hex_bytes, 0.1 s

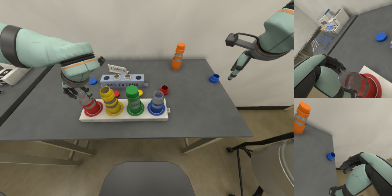R 308 231 278, 0 100 0, 64 0 77, 44, tips 13 11 104, 18 67 105, 4 67 105. L -253 308 234, 0 100 0, 98 0 -17, 47, tips 13 -9 105, 18 -69 105, 3 -69 105. Base. Head 0 43. Camera 441, 0 81 59, 100 0 0

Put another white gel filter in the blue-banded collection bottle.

88C7CD8058018007CB7588008008008008008008008008007FF7FD7AB8017FE80E69E800800800800800800800800800800800800800800
